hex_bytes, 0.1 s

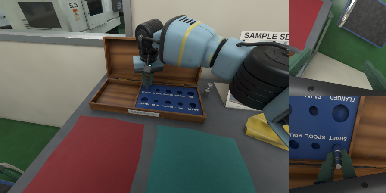R 11 299 454, -3 98 17, -99 0 -16, 16. L -407 123 184, 0 100 0, -100 0 -9, 110. Base. Head -5 40. Camera 372, 0 64 77, 100 0 0

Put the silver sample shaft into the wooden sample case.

8007FF816800800800E71800800800800800800000800800800800800
